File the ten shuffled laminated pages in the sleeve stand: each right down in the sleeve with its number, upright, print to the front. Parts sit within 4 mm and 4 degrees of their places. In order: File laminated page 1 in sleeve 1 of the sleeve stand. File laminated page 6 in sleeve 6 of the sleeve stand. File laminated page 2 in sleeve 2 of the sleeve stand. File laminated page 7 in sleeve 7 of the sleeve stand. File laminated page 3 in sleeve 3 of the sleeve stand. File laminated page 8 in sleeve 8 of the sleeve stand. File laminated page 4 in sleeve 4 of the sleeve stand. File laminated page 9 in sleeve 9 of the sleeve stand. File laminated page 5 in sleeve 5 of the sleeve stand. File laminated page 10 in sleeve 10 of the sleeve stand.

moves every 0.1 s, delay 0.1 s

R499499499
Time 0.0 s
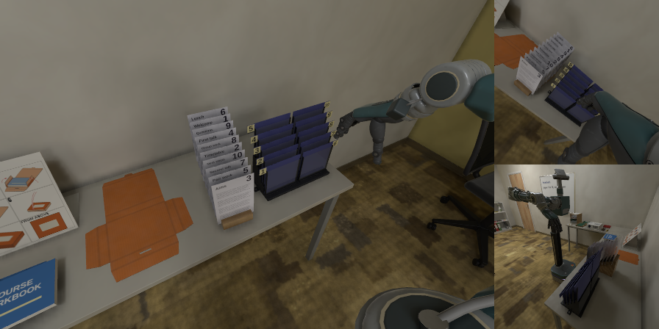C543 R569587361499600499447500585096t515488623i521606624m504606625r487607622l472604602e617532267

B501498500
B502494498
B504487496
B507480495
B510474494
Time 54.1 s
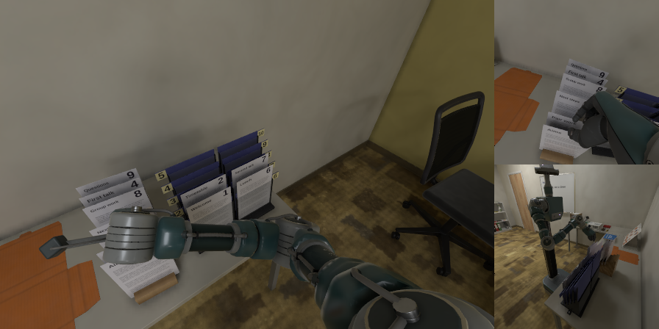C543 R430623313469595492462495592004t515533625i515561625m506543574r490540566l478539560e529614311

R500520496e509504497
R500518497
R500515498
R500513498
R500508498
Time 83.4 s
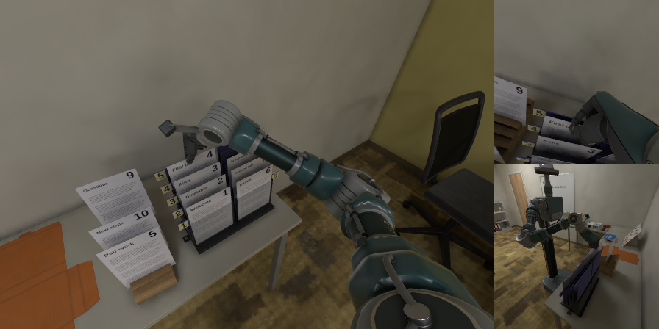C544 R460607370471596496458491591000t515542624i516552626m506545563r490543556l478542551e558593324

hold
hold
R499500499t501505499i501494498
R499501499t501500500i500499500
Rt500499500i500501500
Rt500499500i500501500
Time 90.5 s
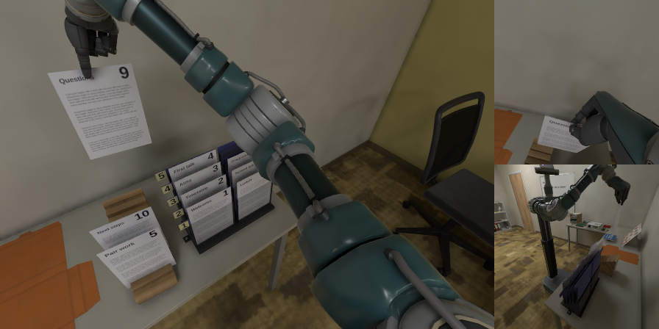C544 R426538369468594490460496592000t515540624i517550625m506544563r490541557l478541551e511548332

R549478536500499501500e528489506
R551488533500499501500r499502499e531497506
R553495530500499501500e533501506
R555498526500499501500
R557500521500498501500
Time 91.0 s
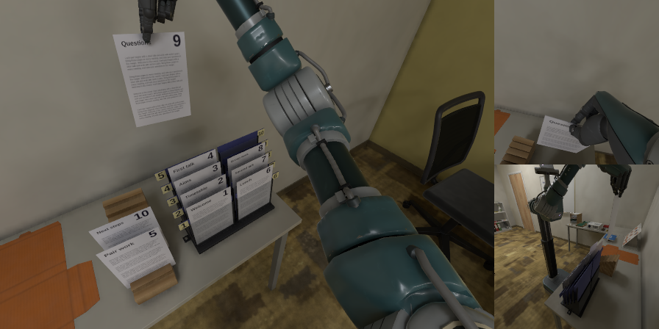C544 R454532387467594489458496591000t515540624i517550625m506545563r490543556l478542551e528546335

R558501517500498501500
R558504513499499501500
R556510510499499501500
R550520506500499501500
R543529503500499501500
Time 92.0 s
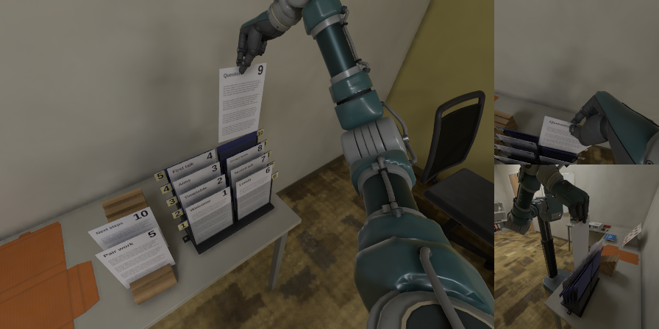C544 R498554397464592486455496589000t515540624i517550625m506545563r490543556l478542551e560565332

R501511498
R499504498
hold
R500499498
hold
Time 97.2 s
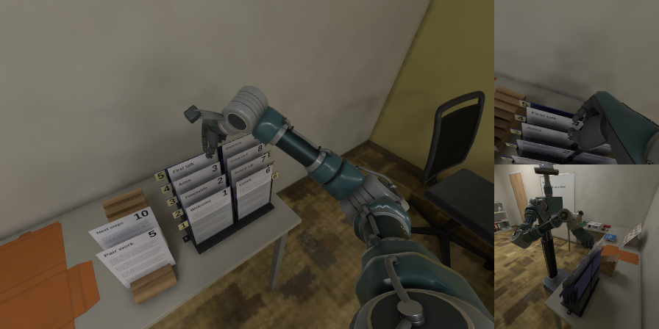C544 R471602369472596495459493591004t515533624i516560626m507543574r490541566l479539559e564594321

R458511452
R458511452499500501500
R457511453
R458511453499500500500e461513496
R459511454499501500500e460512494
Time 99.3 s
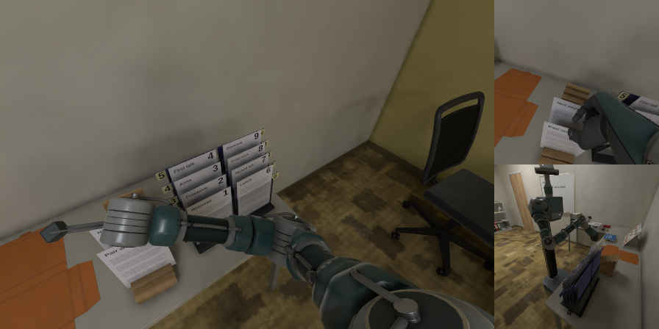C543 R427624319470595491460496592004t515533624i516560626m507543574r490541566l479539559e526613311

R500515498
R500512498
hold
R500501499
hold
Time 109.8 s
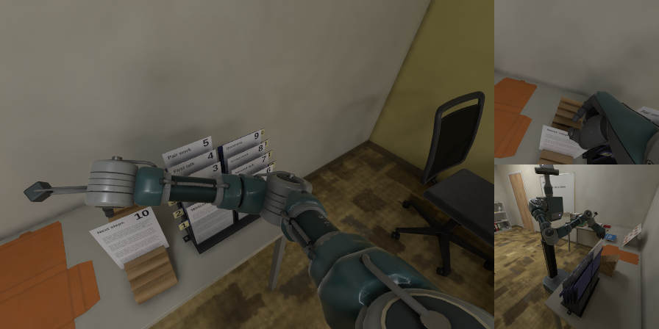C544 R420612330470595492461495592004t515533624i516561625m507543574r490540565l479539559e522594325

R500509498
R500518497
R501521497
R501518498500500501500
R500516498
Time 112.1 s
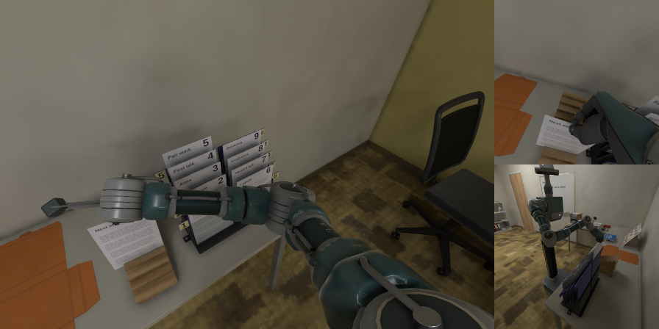C544 R420621330469595492461495592000t515540624i517552626m507543573r490540565l479539559e525599323

R499457499t501512496m500500497r500500497l501501497
R499449499m500500497r500500497l501500498
R500443499m500500497l500500498e487471511
R504440501m500500497r500501497l500500498e489467511
R509439504499500500500e492467510
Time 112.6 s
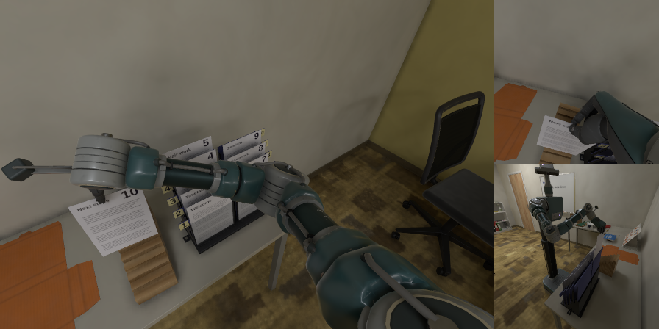C544 R420597330469595492461495592000t515540624i517551626m507543568r490540560l479540555e519587328

R515440507m500500497r500501497l500501498e498468510
R521441511
R528441516
R534441520m500501498r500501499l500501499e522460511
R540446525e536457511
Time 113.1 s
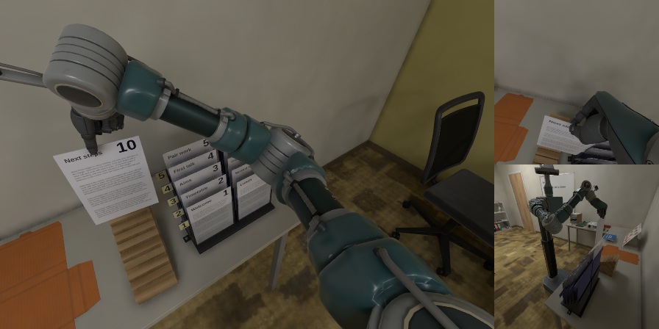C544 R430565336469595491461495592000t515540624i517551626m507544564r490541557l478541552e519570333

R545453530
R548465534500499500500r499501499e543476503
R547476537e543487501
R546487539499499501500e539497499
R544495541499499501500
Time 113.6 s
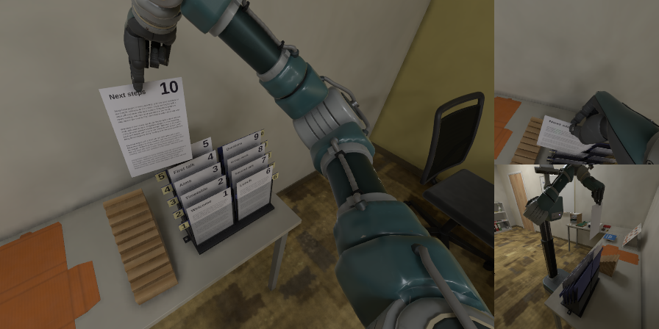C544 R454543354469595491461495592000t515540624i517551626m507545563r490543556l478542551e540554336

R544498544500499501500
R543500546500499501500
R541500545499499501500
R539500543499499501500
R535500539500499501500
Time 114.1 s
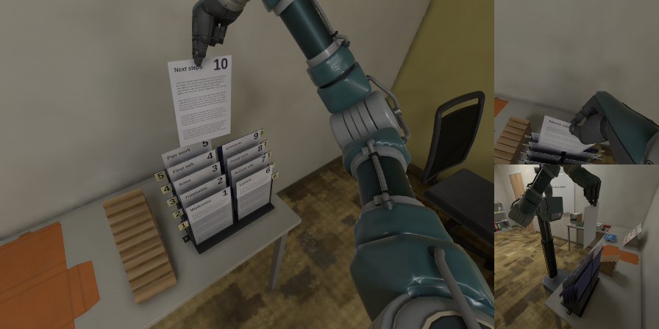C544 R477541379467594488458497591000t515540624i517551626m507545563r490543556l478542551e555555334

R530501534500499501500
R524504527500499501500
R519510521500499500500
R514515515
R509518509
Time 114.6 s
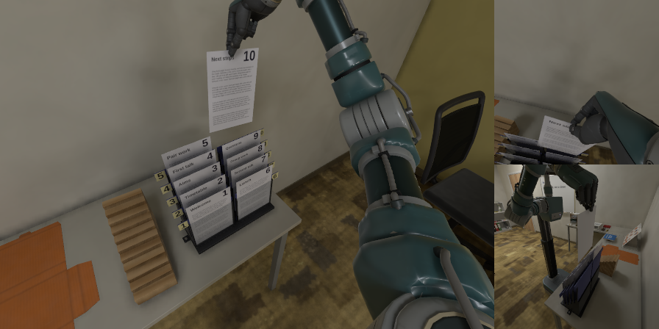C544 R492543398466593486456497590000t515540624i517551626m507545563r490543556l478542551e557554333

R505515504
R501510500
R499505498
hold
hold
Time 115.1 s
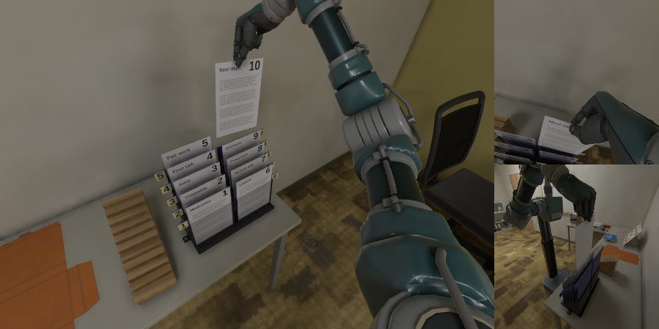C544 R495551401466593486456497590000t515540624i517551626m507545563r490543556l478542551e560558333

hold
hold
hold
R500499497
hold
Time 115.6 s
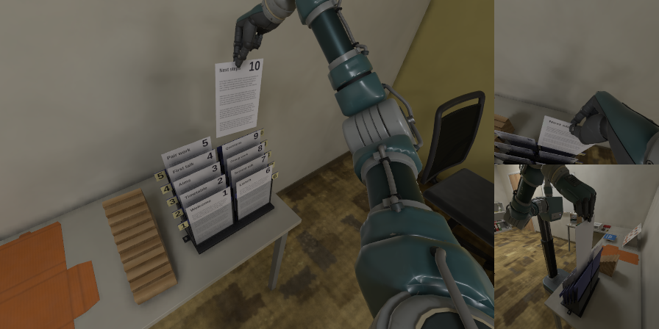C544 R495551401466593487456497590000t515540624i517551626m507545563r490543556l478542551e560558333

hold
hold
R500507498500498500500
R500515498500497500500
R500519498
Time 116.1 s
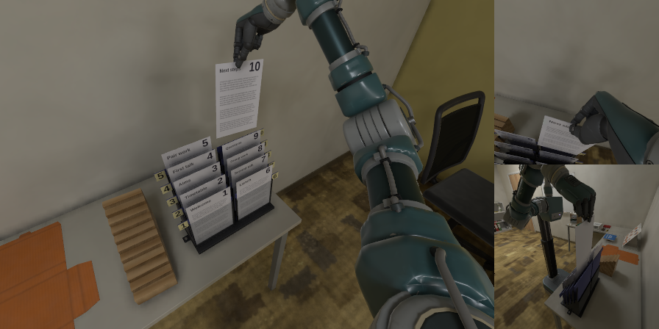C544 R495552401466593486455497589000t515540624i517551626m507545563r490543556l478542551e560558333

R500518498501500501500t503512496i502489496
R500513498504500503500
R500508497506500504500
R501508498505500504500
R502511499503500502500
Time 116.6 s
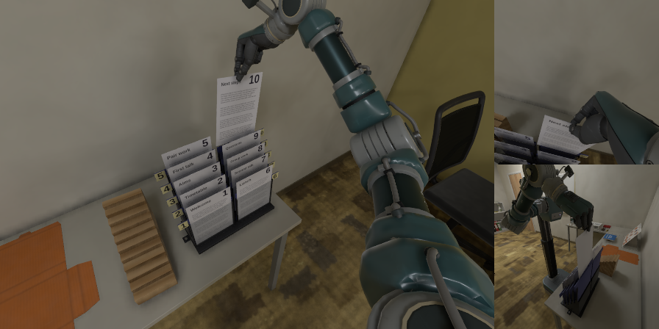C544 R495560401463592490454491589000t515540624i517551626m507545563r490543556l478542551e566565330

R505513502
R506514504
R499518500501501497500
R490524494502502494500
R485531492502502493500
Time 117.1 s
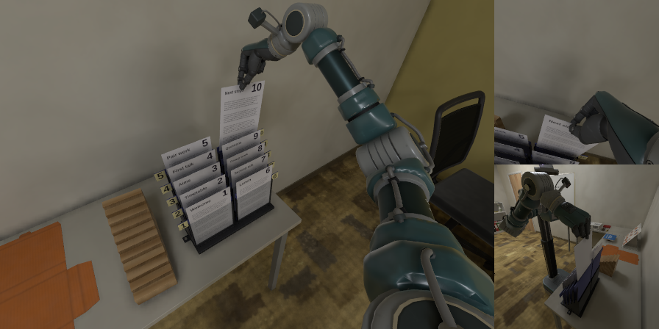C544 R497568403462592493455488588000t516540624i517551626m507545563r490543556l478542551e569569328

R486537492501501494500
R491542494501500495500
R495541496501500497500
R497536497500500498500
R498528498
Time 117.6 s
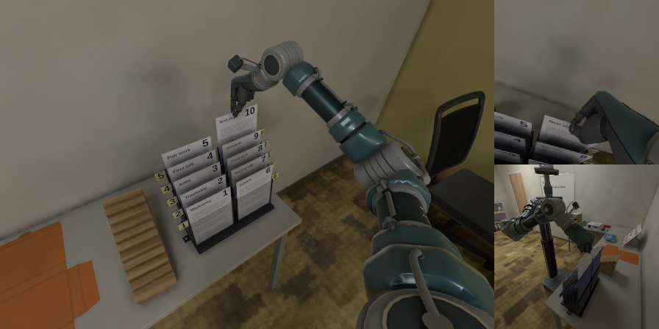C544 R491589400472596496455491589000t515540624i517551626m507545563r490543556l478542551e570577326

R499519498
R500510498
R500503498
hold
hold
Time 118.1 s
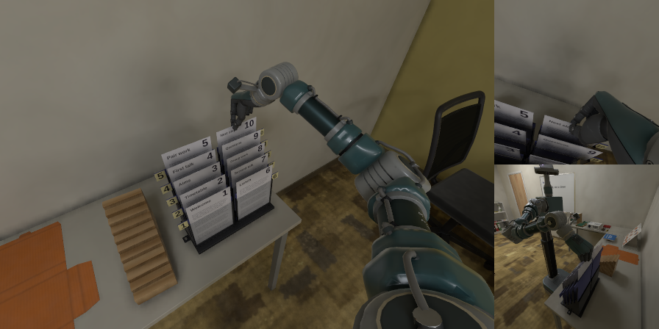C544 R491599400472596496455491589000t515540624i517551626m507545563r490543556l478542551e571580324

R499501499t501509497i501492497
R499503499t500503499i500497499
R500502498t500499500i500501500
Rt500498500i500501500
Rt501498500i500501500
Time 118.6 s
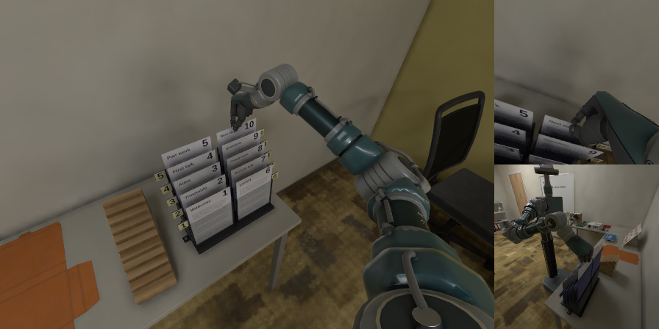C544 R491599400472596496455491589000t515539624i516553626m507545563r490543556l478542551e571581324

Rt501498500i500502500
hold
R499498498t500493500i499509500m500499503r500498502l500499502
R499496498t500488500i499513500m500499507r500498506l500499503
R500489498t500483500i499517500m500500505r500500505l501497504
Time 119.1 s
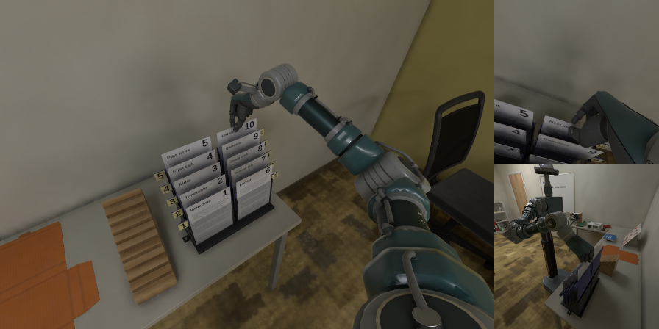C544 R491599400472596496455491589005t516532624i516561626m507544566r490541558l478541553e571581324

R500481498i499513500m500500503r500500503l501499505
R501470497m499500502r500500502
R502460493m499500505r500500502l500501503
R510457482m500500505r500500502l500500502e511482500
R519459471m500500502r500500502
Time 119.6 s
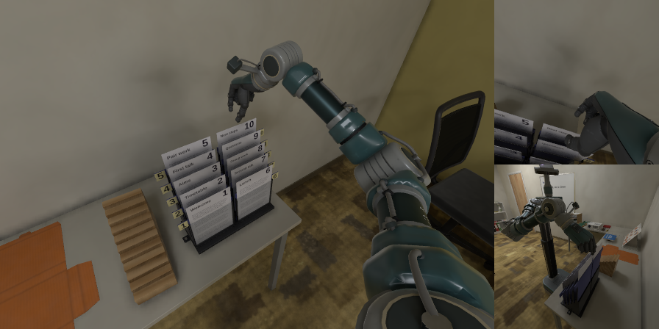C544 R492585398472596496455491589025t515519624i515574626m506543572r490541563l478540558e570576326

R524468465m500500502r500500502
R524477464m500500501
R520486469
R515490475r500499501
R510493481
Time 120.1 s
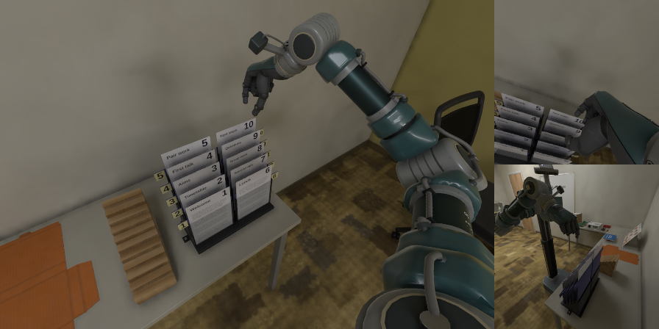C544 R505571381472596496455491589025t515519624i515574626m506543574r490541565l478539559e587568318

R506495487
R503497493
hold
hold
hold
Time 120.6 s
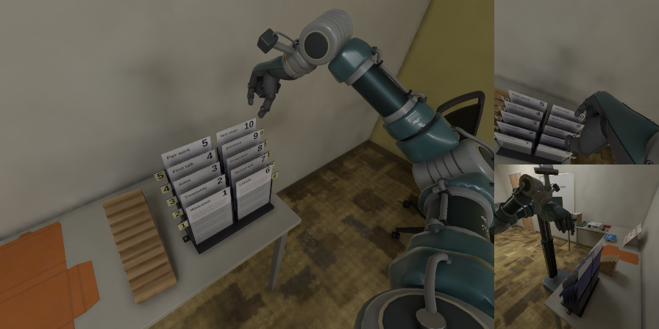C544 R507570378472596495455491589025t515519624i515574626m506543574r490540566l478539559e590567316

R500499498
hold
hold
hold
hold
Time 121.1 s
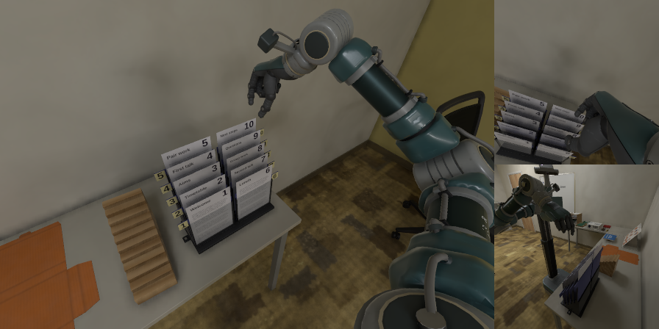C544 R507570378472596495455491589025t515519624i515574626m506543574r490540566l478539559e590567316

done
